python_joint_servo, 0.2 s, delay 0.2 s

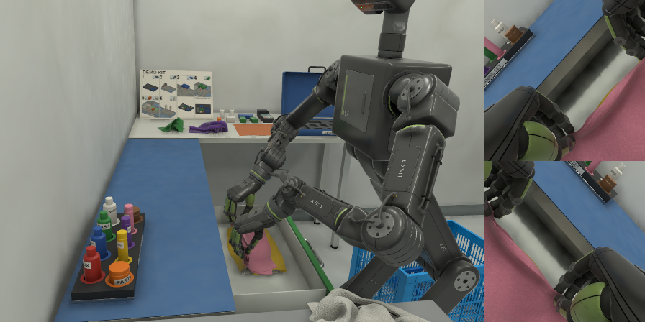R joints 27 40 -70 118 5 -66 61, 383 -92 757, 6 2 -100, 96 29 6, 0, tips 16 43 122, 21 57 125, 4 57 124, -13 53 121, -28 55 109. L joints 33 38 -76 116 3 -67 65, 393 73 755, 8 -2 -100, -95 29 -8, 0, tips 15 -42 123, 20 -56 125, 4 -56 124, -13 -51 122, -28 -53 110. Torso joints 430. Base. Camera 590 987 1321, -18 -93 -32, -98 17 5
right.servo_j([0.478, 0.706, -1.223, 2.067, 0.080, -1.153, 1.060])
right.gripper.move(0.000)
right.move_thumb(0.016, 0.043, 0.122)
right.move_index(0.021, 0.057, 0.125)
right.move_middle(0.004, 0.057, 0.124)
right.move_ring(-0.013, 0.053, 0.121)
right.move_little(-0.028, 0.055, 0.109)
left.servo_j([0.576, 0.658, -1.335, 2.020, 0.056, -1.161, 1.139])
left.gripper.move(0.000)
left.move_thumb(0.015, -0.042, 0.123)
left.move_index(0.020, -0.056, 0.125)
left.move_middle(0.004, -0.056, 0.124)
left.move_ring(-0.013, -0.051, 0.122)
left.move_little(-0.028, -0.053, 0.110)
torso.move(0.430)
base.move(0.000, 0.000, 0.000)

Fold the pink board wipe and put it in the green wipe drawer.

right.servo_j([0.471, 0.704, -1.223, 2.055, 0.063, -1.137, 1.065])
right.move_thumb(0.016, 0.045, 0.122)
right.move_index(0.020, 0.054, 0.123)
left.servo_j([0.569, 0.659, -1.333, 2.006, 0.042, -1.137, 1.145])
left.move_thumb(0.015, -0.046, 0.122)
left.move_index(0.021, -0.051, 0.123)
left.move_middle(0.004, -0.055, 0.124)
left.move_little(-0.028, -0.054, 0.110)
